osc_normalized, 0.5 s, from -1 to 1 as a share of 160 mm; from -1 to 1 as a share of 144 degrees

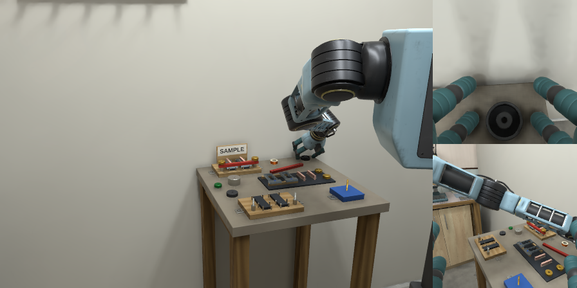R 337 -81 317, 7 100 -7, 100 -7 0, 112, tips 19 -66 131, 19 66 131, -19 66 131, -19 -66 131. L 727 217 27, 65 23 -72, 34 -94 0, 50, tips 19 33 132, 19 -33 132, -19 -33 131, -19 33 131. Base. Camera -623 359 468, 94 15 -29, 15 -99 -2

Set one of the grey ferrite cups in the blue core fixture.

[0.000, 0.000, 0.000, 0.000, 0.000, 0.000, -1.00, 0.000, 0.000, 0.000, 0.000, 0.000, 0.000, 0.000, 0.000, 0.000, 0.000, 0.000, 0.000, 0.000, 0.000, 0.000, 0.000, 0.000, 0.000, 0.41, 0.000, -0.060, 0.000, 0.000, 0.057, 0.000, 0.000, 0.041, 0.000, 0.000, -0.041, -0.002, 0.000, 0.000, 0.000]
